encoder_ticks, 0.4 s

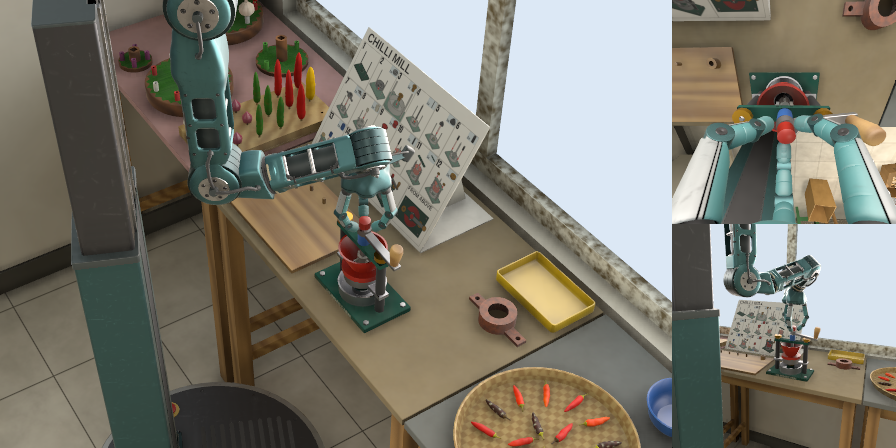R joints 11 -6 116 43 -107 101, 340 28 201, 0 2 -100, -12 -99 -2, 29, tips 0 -23 152, 20 12 153, -20 11 152. Torso joints 825. Base. Camera 38 -1448 1590, 12 72 -68, 99 -17 0
2168,1975,3367,2542,833,3192,29,0,-23,152,20,12,153,-20,11,152,825,0,0,2048

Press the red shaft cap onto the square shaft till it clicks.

2159,1985,3409,2540,799,3232,19,0,-18,152,15,9,153,-16,9,152,825,0,0,2048
